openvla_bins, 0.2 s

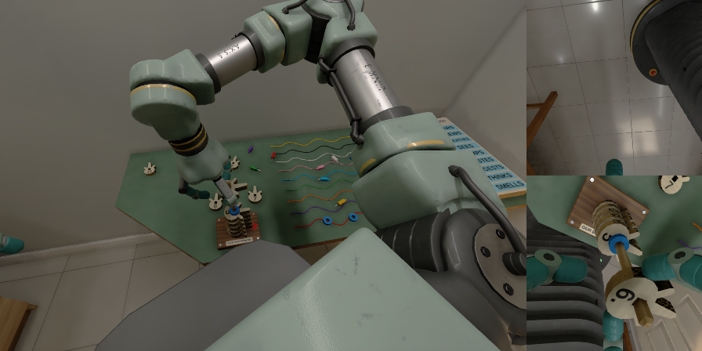R -94 37 473, 17 60 78, 97 -26 -1, 48, tips 0 -31 136, 28 15 137, -28 15 136. L -381 122 233, 0 64 77, 83 -43 36, 142, tips 0 82 147, 71 -41 147, -71 -41 147. Base. Head -34 50. Camera 598, 0 -64 -77

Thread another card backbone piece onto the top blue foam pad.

129 135 137 132 143 115 79 128 128 128 128 128 128 128 128 128 128 128 128 128 128 128 255 128 128 128 128 128 128 128 128 128 128 128 128 128 128
